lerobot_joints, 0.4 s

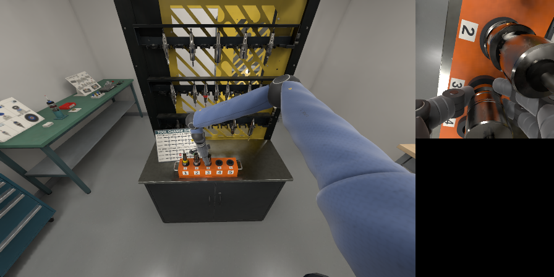R joints 96 17 -120 91 -71 -4 158, 812 -93 113, 10 -20 -98, 99 10 8, 25, tips 0 -24 175, 15 20 177, -15 28 178. Torso joints 869. Base. Camera 146 -15 847, 78 -10 -62, -13 -99 0
{"j1.pos": 96.0, "j2.pos": 16.8, "j3.pos": -119.7, "j4.pos": 90.8, "j5.pos": -71.3, "j6.pos": -3.7, "j7.pos": 158.2, "grip.pos": 17, "thumb_x.pos": 0.0, "thumb_y.pos": -23.9, "thumb_z.pos": 175.4, "index_x.pos": 15.2, "index_y.pos": 19.7, "index_z.pos": 176.6, "middle_x.pos": -15.2, "middle_y.pos": 28.4, "middle_z.pos": 177.9, "t1.pos": 869.2, "forward.pos": 0.0, "left.pos": 0.0, "turn_left.pos": 0.0}

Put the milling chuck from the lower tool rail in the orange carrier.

{"j1.pos": 96.0, "j2.pos": 16.7, "j3.pos": -119.8, "j4.pos": 90.7, "j5.pos": -71.4, "j6.pos": -3.9, "j7.pos": 158.2, "grip.pos": 19, "thumb_x.pos": 0.0, "thumb_y.pos": -26.8, "thumb_z.pos": 175.8, "index_x.pos": 15.2, "index_y.pos": 22.7, "index_z.pos": 177.3, "middle_x.pos": -15.2, "middle_y.pos": 30.8, "middle_z.pos": 178.1, "t1.pos": 869.4, "forward.pos": 0.0, "left.pos": 0.0, "turn_left.pos": 0.0}
